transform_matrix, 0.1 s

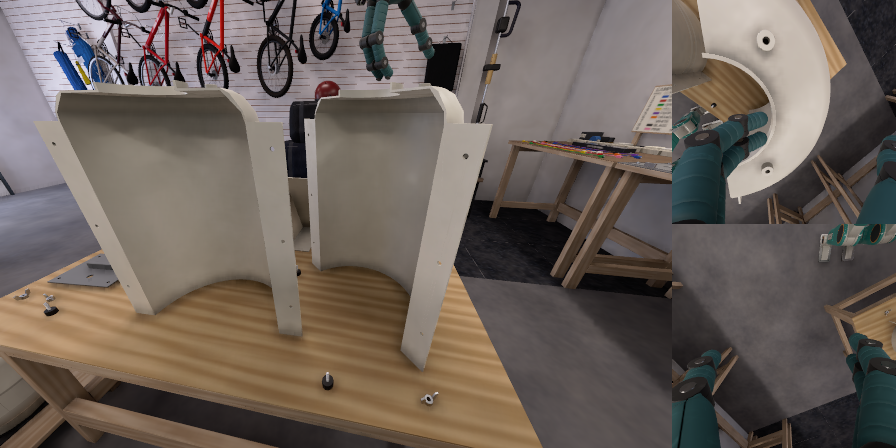R 387 -469 1139, 0 0 -100, 0 100 0, 126, tips 0 -75 146, 12 74 147, -12 74 147. L 639 257 1154, 19 -7 -98, 92 -33 21, 108, tips 0 101 129, 12 -24 147, -12 -25 147. Base. Head 36 26. Camera 182 54 1076, 73 53 -44, 59 -81 0
right matrix: -1.000 -0.001 0.001 0.387 -0.001 1.000 0.001 -0.469 -0.001 0.001 -1.000 1.139; gripper: 0.126; thumb: 0.000 -0.075 0.146; index: 0.012 0.074 0.147; middle: -0.012 0.074 0.147
left matrix: 0.341 0.920 0.194 0.639 0.940 -0.333 -0.071 0.257 -0.001 0.207 -0.978 1.154; gripper: 0.108; thumb: 0.000 0.101 0.129; index: 0.012 -0.024 0.147; middle: -0.012 -0.025 0.147
base: 0.000 0.000 0.000
head: 0.627 0.454

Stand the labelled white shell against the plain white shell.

right matrix: -1.000 -0.001 0.001 0.387 -0.001 1.000 0.001 -0.469 -0.001 0.001 -1.000 1.140
left matrix: 0.340 0.920 0.195 0.640 0.941 -0.332 -0.071 0.257 0.000 0.208 -0.978 1.132; index: 0.012 -0.025 0.146; middle: -0.012 -0.025 0.146
